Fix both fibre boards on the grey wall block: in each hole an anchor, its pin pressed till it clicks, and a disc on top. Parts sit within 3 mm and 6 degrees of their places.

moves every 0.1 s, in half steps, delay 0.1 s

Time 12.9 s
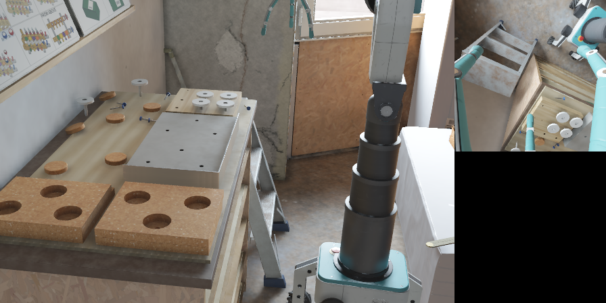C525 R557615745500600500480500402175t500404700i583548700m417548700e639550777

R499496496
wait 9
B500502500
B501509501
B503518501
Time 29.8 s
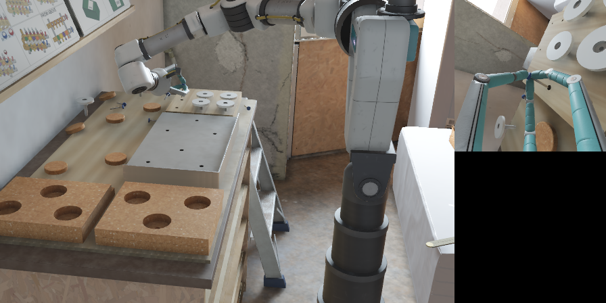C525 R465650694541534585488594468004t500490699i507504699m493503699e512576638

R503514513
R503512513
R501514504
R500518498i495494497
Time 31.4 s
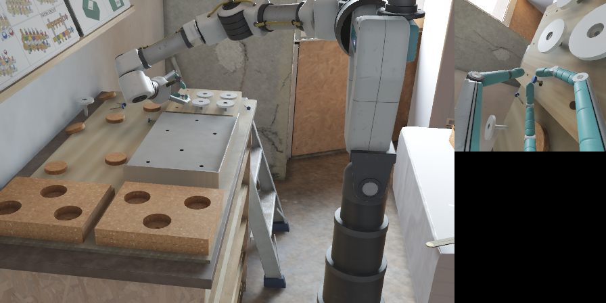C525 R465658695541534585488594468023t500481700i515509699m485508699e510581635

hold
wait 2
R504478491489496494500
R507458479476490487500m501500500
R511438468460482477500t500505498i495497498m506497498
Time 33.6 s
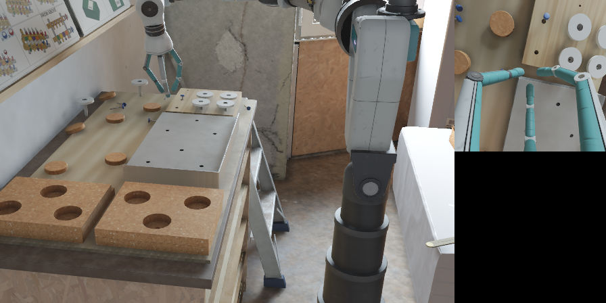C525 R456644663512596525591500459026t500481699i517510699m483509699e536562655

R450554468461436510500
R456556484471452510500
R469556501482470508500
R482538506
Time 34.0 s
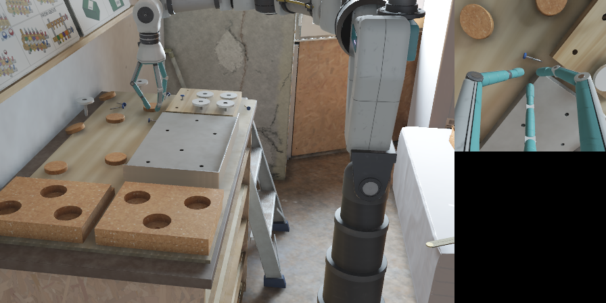C525 R445656657502600502600498498026t500481699i517510699m483509699e533568654

R493518505497494503500
hold
hold
hold
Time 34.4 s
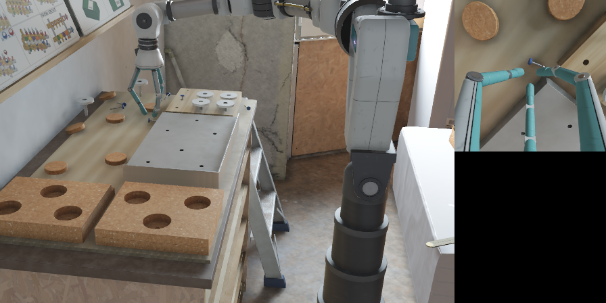C525 R443660658500600500600500502026t500481699i517510699m483509699e532571653

R496512509500504500500
R489528520500506500500
R487540524500506500500
R490540518
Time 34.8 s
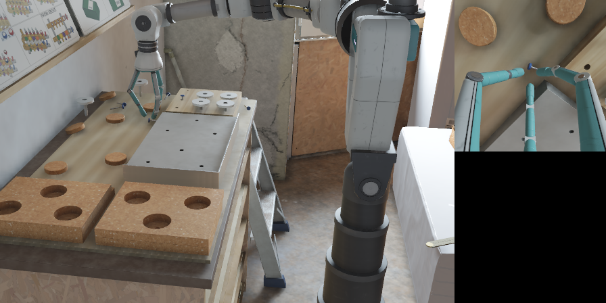C525 R442663660500600500600500500026t500481699i517510699m483509699e531572652

R496526509
R500510502
hold
Rt500502500i498499500m502499500
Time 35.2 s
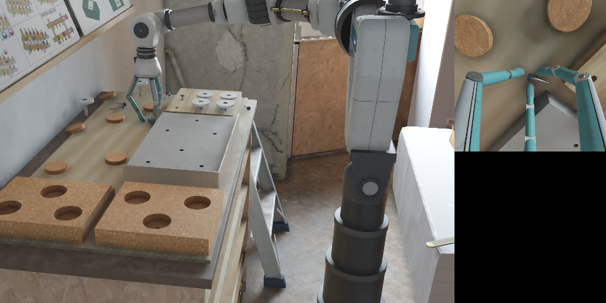C525 R441668662500600500600500499026t500481699i517510699m483509699e528575651

Rt500505500i496498500m504498500
Rm504498500
Rt500505500i496498500m504498500
Rt500505500i496498500m504498500
Rt500505500i496498500m504498500
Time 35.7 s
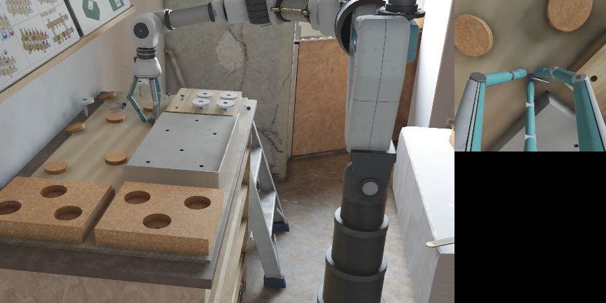C525 R441668662500600500600500499016t500486699i513508699m487507699e528575651

Rt500505500i496498500m504498500
Rt500505500i496498500m504498500
Rt500501500i500499500m501499500
Rt500504498i495496497m506496497
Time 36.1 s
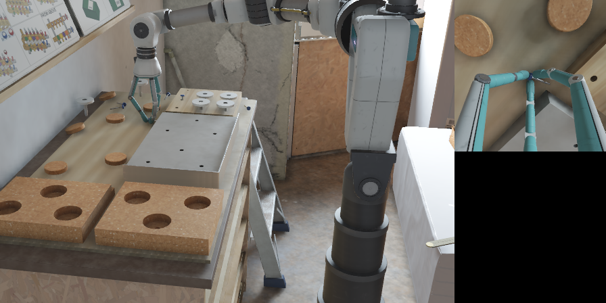C525 R441668662500600500600500499008t500491700i509506700m491506700e528575651

Rt500507497i491494496m509494496
hold
Ri493495497m508496497
hold
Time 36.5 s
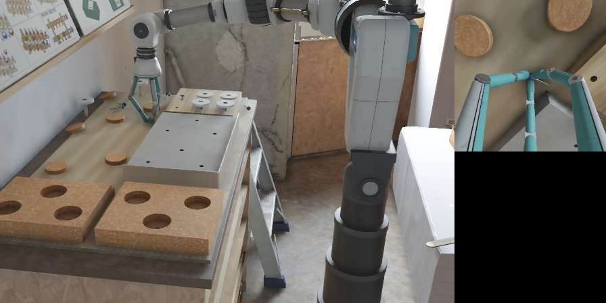C525 R441668662500600500600500499006t500492699i508505699m492505699e528575651

Rm505495498
hold
R504492499502502500500
R510468502504506499500
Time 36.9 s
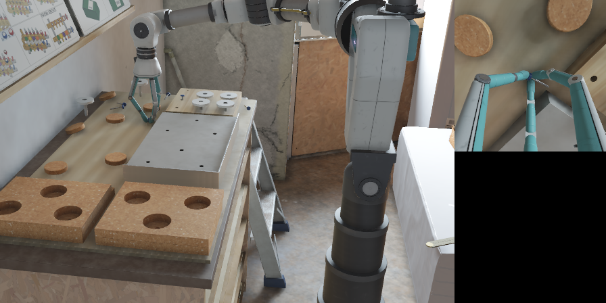C525 R441668662500600500600500499005t500491699i507505699m493505699e528575651

R521442507508512500500
R544428516521530498500i495494498m505494498
R566432527533548499500
R564448524541562501500
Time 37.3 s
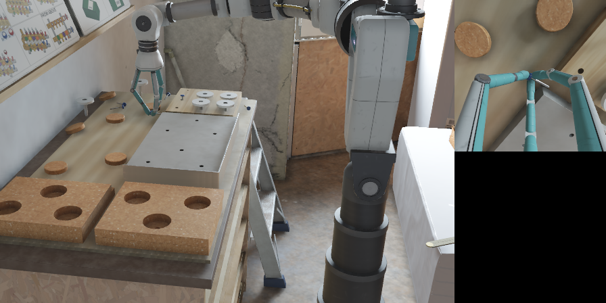C525 R444661664500600505600500491005t500491699i507505699m493505699e532571653

R549464517544566504500
R531478507545566508500
R522484501546564512500
R518488500548562517500i496494497m504494497
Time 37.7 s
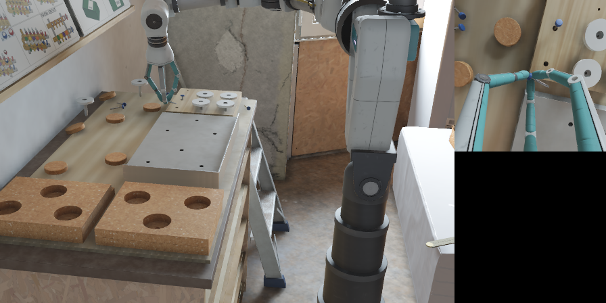C525 R453653669505595530589509456005t500491699i507505699m493505699e537565656

R518488500549560521500e469488483
R516490500550558525500e465492480
R516490500551556530500
R517492498550554534500
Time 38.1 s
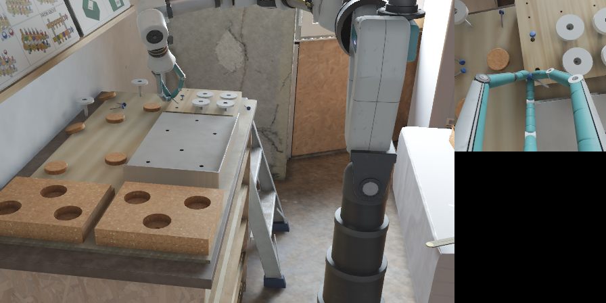C525 R457651672510584554565535433004t500491699i507505698m493504699e533563654

R518494500551552536500i497494498m503494498
R518492500553548540500
R518492502552544542500
R518492502554540545500
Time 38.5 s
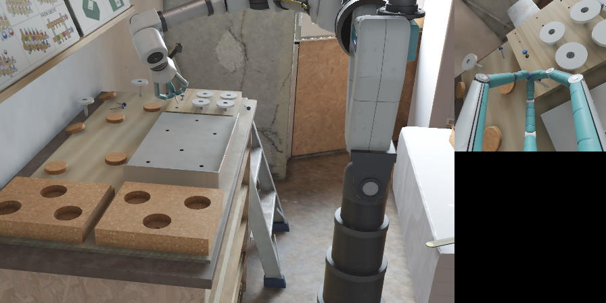C525 R460649673514566574532567433004t500491699i507505698m493504699e526564650

R518496502551536546500e458520468
R513510505543526538500e460516469
R507520508531518527500t500508497i497494499m502494499e467516472
R503518505
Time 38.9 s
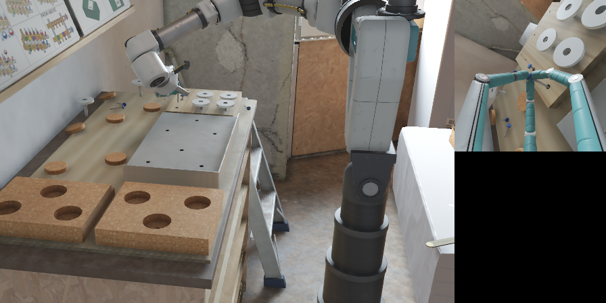C525 R463647675517547586502588452004t500491699i507505698m493504699e519568645

R502508500507504508500
R502500498
hold
hold
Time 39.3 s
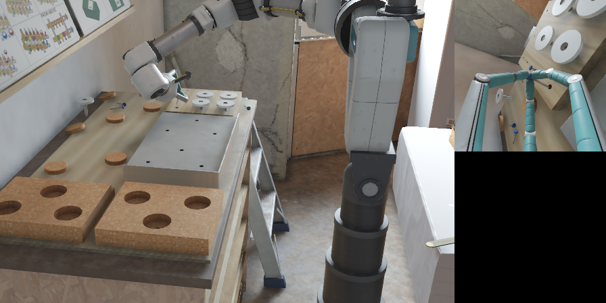C525 R463650676518540590491592461005t500491699i507504699m493504699e517569642

R502506502
R500512508
R499516512
R497514512
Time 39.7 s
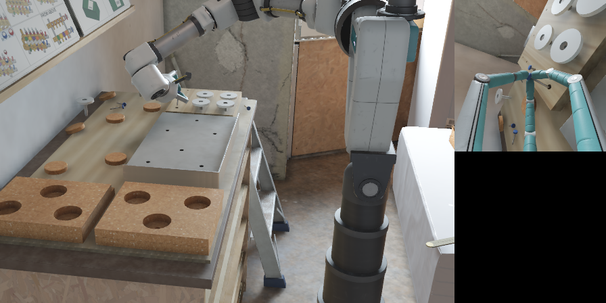C525 R463651676518540590491592461005t500491699i507504699m493504699e517570643

R499516504
R499516496
R500520492
R498518491t500506498i498496499m502496499
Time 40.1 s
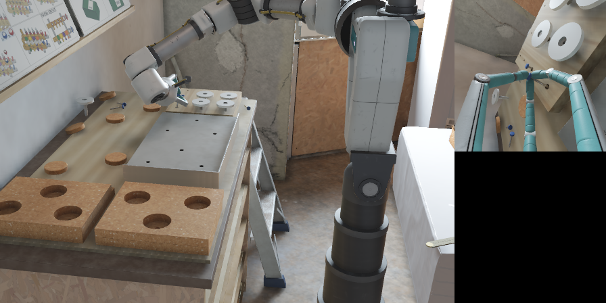C525 R463655678518540590491592461005t500491699i507504699m493504699e516572642

R499512494t500502499i499499499m501499499
R501504494t500499500i501500500m499500500
Rt500499500i501501500m499501500
Rt500498500i502501500m498501500
